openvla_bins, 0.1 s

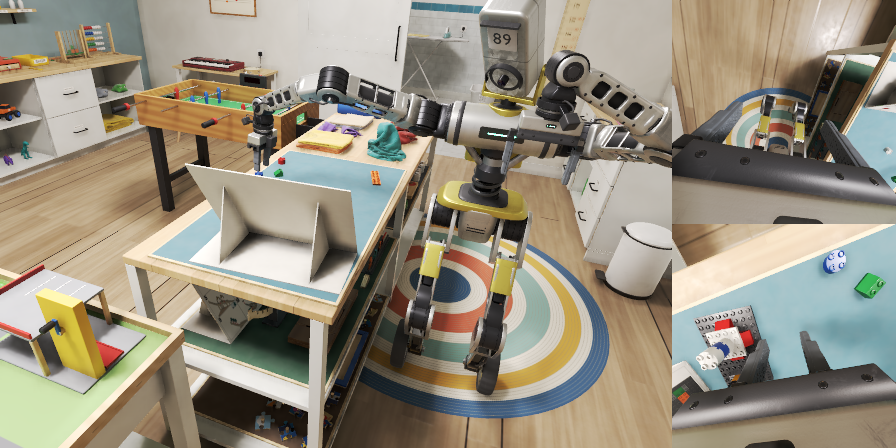R -258 -206 1442, -13 84 53, 42 -43 80, 44. L 419 -108 875, -5 87 50, -94 -21 27, 110. Base. Camera 667, 5 -87 -50

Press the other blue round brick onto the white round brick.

122 123 149 128 126 129 102 128 128 128 128 128 128 255 128 128 128
